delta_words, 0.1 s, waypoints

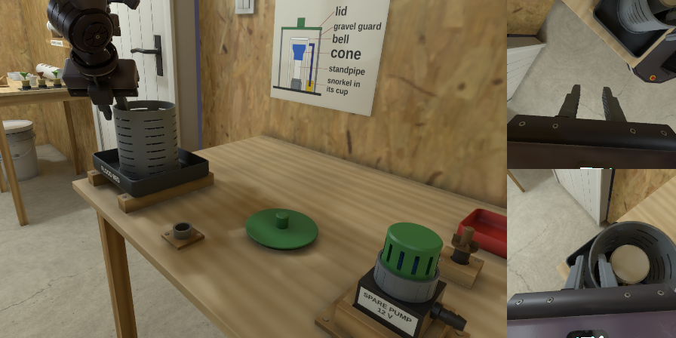R -267 147 639, -10 77 63, 99 0 17, 20. L -348 80 788, 0 100 0, -18 0 -98, 34. Camera 301, 1 37 93, 100 -3 0

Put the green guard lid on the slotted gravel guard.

R right 3 up 22 near 16 tipleft 1 L right 0 tipaway 0
